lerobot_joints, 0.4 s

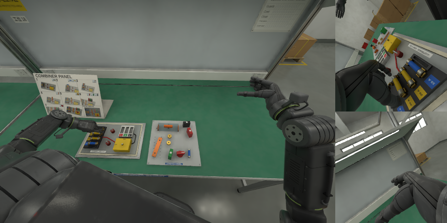R joints 23 24 -10 130 32 -60 85, 539 -107 1282, 42 87 -26, 91 -41 9, 81, tips 13 -10 103, 18 89 104, 3 90 105, -11 90 102, -24 88 86. L joints -24 61 14 61 114 -71 -126, 305 575 906, 23 8 -97, -33 95 0, 40, tips 13 -3 105, 13 -73 105, 5 -38 53, -9 -35 48, -18 -35 43. Torso joints 883. Base. Camera 124 30 1548, 59 23 -77, 37 -93 0
{"right_j1.pos": 22.5, "right_j2.pos": 24.2, "right_j3.pos": -10.2, "right_j4.pos": 129.7, "right_j5.pos": 31.8, "right_j6.pos": -60.2, "right_j7.pos": 84.6, "right_grip.pos": 100, "right_thumb_x.pos": 12.5, "right_thumb_y.pos": -10.3, "right_thumb_z.pos": 103.3, "right_index_x.pos": 17.8, "right_index_y.pos": 89.0, "right_index_z.pos": 104.3, "right_middle_x.pos": 3.3, "right_middle_y.pos": 89.6, "right_middle_z.pos": 105.3, "right_ring_x.pos": -10.5, "right_ring_y.pos": 89.9, "right_ring_z.pos": 102.2, "right_little_x.pos": -23.6, "right_little_y.pos": 87.8, "right_little_z.pos": 85.8, "left_j1.pos": -23.6, "left_j2.pos": 61.2, "left_j3.pos": 13.8, "left_j4.pos": 61.4, "left_j5.pos": 113.6, "left_j6.pos": -70.9, "left_j7.pos": -125.7, "left_grip.pos": 50, "left_thumb_x.pos": 12.6, "left_thumb_y.pos": -2.8, "left_thumb_z.pos": 104.5, "left_index_x.pos": 12.5, "left_index_y.pos": -73.1, "left_index_z.pos": 105.2, "left_middle_x.pos": 5.3, "left_middle_y.pos": -37.5, "left_middle_z.pos": 53.4, "left_ring_x.pos": -8.6, "left_ring_y.pos": -34.6, "left_ring_z.pos": 47.8, "left_little_x.pos": -18.5, "left_little_y.pos": -34.9, "left_little_z.pos": 43.0, "t1.pos": 882.7, "forward.pos": 0.0, "left.pos": 0.0, "turn_left.pos": 0.0}

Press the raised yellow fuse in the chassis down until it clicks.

{"right_j1.pos": 22.5, "right_j2.pos": 24.2, "right_j3.pos": -10.2, "right_j4.pos": 129.7, "right_j5.pos": 31.8, "right_j6.pos": -60.2, "right_j7.pos": 84.5, "right_grip.pos": 100, "right_thumb_x.pos": 12.5, "right_thumb_y.pos": -10.3, "right_thumb_z.pos": 103.3, "right_index_x.pos": 17.8, "right_index_y.pos": 89.0, "right_index_z.pos": 104.3, "right_middle_x.pos": 3.3, "right_middle_y.pos": 89.6, "right_middle_z.pos": 105.3, "right_ring_x.pos": -10.6, "right_ring_y.pos": 89.9, "right_ring_z.pos": 102.2, "right_little_x.pos": -23.7, "right_little_y.pos": 87.8, "right_little_z.pos": 85.8, "left_j1.pos": -24.5, "left_j2.pos": 61.6, "left_j3.pos": 14.6, "left_j4.pos": 62.2, "left_j5.pos": 113.8, "left_j6.pos": -71.0, "left_j7.pos": -125.2, "left_grip.pos": 48, "left_thumb_x.pos": 12.6, "left_thumb_y.pos": -3.7, "left_thumb_z.pos": 104.5, "left_index_x.pos": 12.6, "left_index_y.pos": -73.4, "left_index_z.pos": 105.2, "left_middle_x.pos": 5.3, "left_middle_y.pos": -36.9, "left_middle_z.pos": 61.8, "left_ring_x.pos": -8.6, "left_ring_y.pos": -33.6, "left_ring_z.pos": 53.5, "left_little_x.pos": -18.1, "left_little_y.pos": -33.1, "left_little_z.pos": 48.8, "t1.pos": 882.7, "forward.pos": -0.1, "left.pos": -0.1, "turn_left.pos": 0.0}
